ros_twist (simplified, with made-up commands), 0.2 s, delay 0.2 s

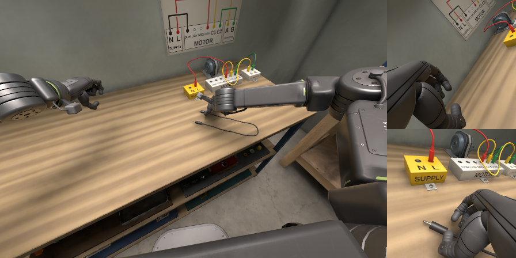R 586 -136 16, 20 35 -92, 87 -49 0, 9, tips 14 24 89, 15 55 91, 5 37 62, -8 34 55, -18 33 50. L 531 238 166, 38 -10 -92, -89 24 -39, 14, tips 14 -21 90, 15 -58 92, 5 -37 63, -8 -33 55, -18 -33 50. Base. Head -8 50. Camera 130 -10 451, 63 -9 -77, -14 -99 0

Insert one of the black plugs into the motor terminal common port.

right_twist: {linear: {x: 0.000, y: 0.001, z: -0.017}, angular: {x: 0.00, y: 0.00, z: 0.00}}
right_gripper: {position: 0.012}
right_thumb: {thumb_x: 0.000, thumb_y: 0.000, thumb_z: 0.000}
right_index: {index_x: 0.000, index_y: 0.000, index_z: 0.000}
right_middle: {middle_x: 0.000, middle_y: 0.000, middle_z: 0.000}
right_ring: {ring_x: 0.000, ring_y: 0.000, ring_z: 0.000}
right_little: {little_x: 0.000, little_y: 0.000, little_z: 0.000}
left_twist: {linear: {x: 0.000, y: 0.000, z: 0.000}, angular: {x: 0.00, y: 0.00, z: 0.00}}
left_gripper: {position: 0.014}
left_thumb: {thumb_x: 0.000, thumb_y: 0.000, thumb_z: 0.000}
left_index: {index_x: 0.000, index_y: 0.000, index_z: 0.000}
left_middle: {middle_x: 0.000, middle_y: 0.000, middle_z: 0.000}
left_ring: {ring_x: 0.000, ring_y: 0.000, ring_z: 0.000}
left_little: {little_x: 0.000, little_y: 0.000, little_z: 0.000}
cmd_vel: {linear: {x: 0.000, y: 0.000}, angular: {z: 0.00}}
head: {pan: 0.00, tilt: 0.00}
